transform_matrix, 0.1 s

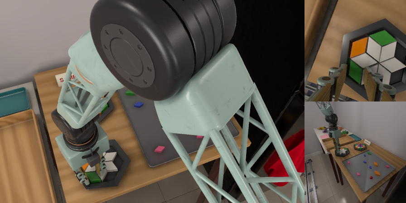R 631 308 51, 0 0 -100, 26 -97 0, 40. Camera 184 319 1026, 53 -25 -81, -38 -92 4
matrix: 0.966 0.260 -0.002 0.631 0.260 -0.966 0.001 0.308 -0.002 -0.001 -1.000 0.051; gripper: 0.040

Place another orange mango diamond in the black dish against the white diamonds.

matrix: 0.966 0.259 -0.001 0.631 0.259 -0.966 0.000 0.308 -0.001 -0.001 -1.000 0.054
